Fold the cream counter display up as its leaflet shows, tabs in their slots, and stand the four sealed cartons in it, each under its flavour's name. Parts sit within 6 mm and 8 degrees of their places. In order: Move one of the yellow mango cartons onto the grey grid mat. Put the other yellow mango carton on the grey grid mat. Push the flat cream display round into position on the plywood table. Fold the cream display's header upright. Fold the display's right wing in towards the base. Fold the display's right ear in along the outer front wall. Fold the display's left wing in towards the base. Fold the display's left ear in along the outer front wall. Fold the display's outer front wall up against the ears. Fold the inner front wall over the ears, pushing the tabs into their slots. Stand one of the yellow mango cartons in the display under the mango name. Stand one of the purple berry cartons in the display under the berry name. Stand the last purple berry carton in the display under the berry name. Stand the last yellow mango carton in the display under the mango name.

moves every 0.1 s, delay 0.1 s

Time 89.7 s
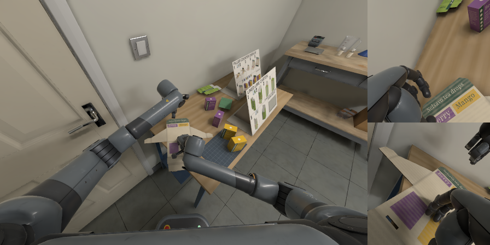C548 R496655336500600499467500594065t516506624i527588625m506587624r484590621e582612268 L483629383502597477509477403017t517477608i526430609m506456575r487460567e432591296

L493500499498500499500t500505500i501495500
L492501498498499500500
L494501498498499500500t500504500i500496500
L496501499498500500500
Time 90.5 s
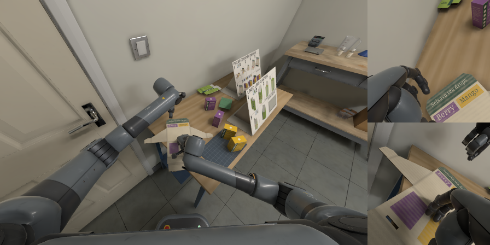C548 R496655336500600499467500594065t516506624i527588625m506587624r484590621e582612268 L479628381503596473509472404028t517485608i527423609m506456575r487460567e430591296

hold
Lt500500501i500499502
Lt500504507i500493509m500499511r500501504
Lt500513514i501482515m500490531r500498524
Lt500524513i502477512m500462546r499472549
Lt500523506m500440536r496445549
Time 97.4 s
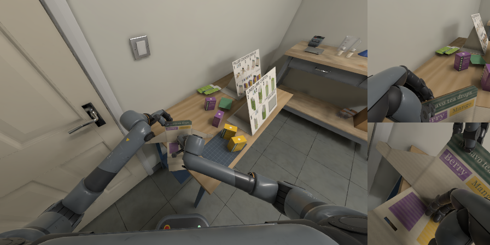C548 R496655338499600500467500594066t516503624i527587625m506586624r484590621e582612269 L481622357557582504503504400000t519453619i525439624m506441623r487444621e408613256

R499508525 L497500522
R499508526 L497500522
R499508527 L497500523
R499508528 L497500524i498521491r500503499
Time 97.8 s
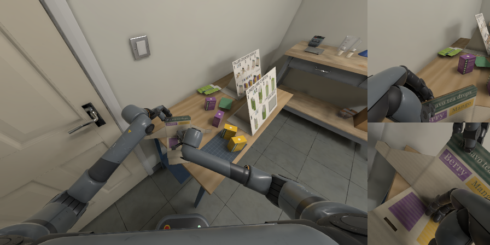C548 R495655348500600500467500594067t516503624i527588625m506586624r484590621e578611274 L480622365557582504503503400000t519453619i525439624m506441623r487444621e410611262

R499508529 L498501524
R499508529 L498501522
R499507528 L499501521
R499508528 L499501521
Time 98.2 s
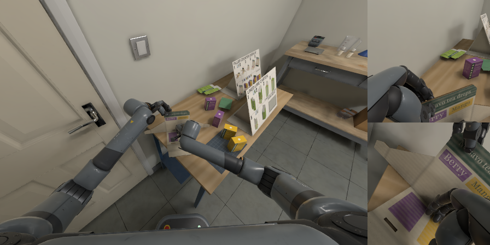C548 R493655359500600501466499594067t515503624i527589625m506586625r484590621e573609281 L478621375557582505503504400000t519453619i525439625m506441624r487444622e412608270

R499508528e487491517 L499502521
R499508524 L499502519
R500507521 L500502515
R500507516 L500502510
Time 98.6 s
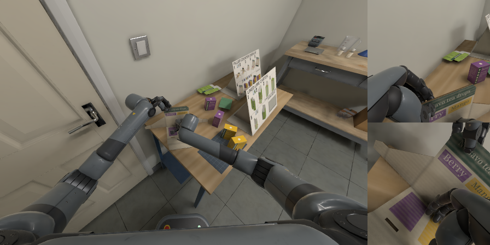C548 R492656369500600501466499594066t515504624i527589625m506585625r484590621e569605287 L477621384557582505503504400000t519453619i525439625m506441624r487443622e414605276

R501508511 L501502506
R502508506 L501502503499501499500
hold
R502508504
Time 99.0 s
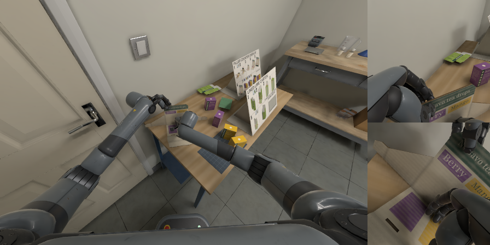C548 R492656373500600501466499594066t515504624i527589625m506585625r484590621e567604289 L477621387557582505503504400000t519453619i525439625m506441624r487443622e415604279

hold
L501503500
L502508500
L502513500
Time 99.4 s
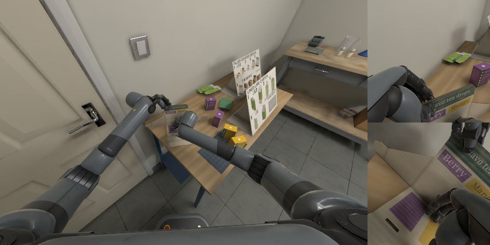C548 R492656373500600501466499594066t515504624i527589625m506585625r484590621e567604289 L477621388557582505503504400000t519453619i525439625m506441624r487443622e415604279

L502517499
L502519499t502477487r500502500
L502520501497500501500t502480489i498520492m500509497r500506498
L502520502
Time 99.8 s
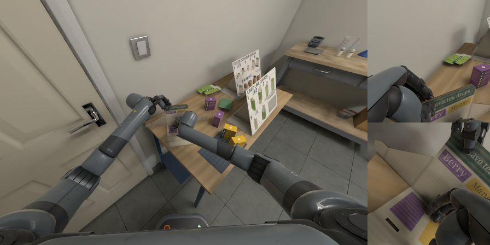C548 R492656373501600501466499594066t515504624i527589625m506586625r484590621e567604290 L477622389558581507503507400000t520453619i525439625m506441623r487444622e416604279

L502520502
L502520502
hold
R501507503
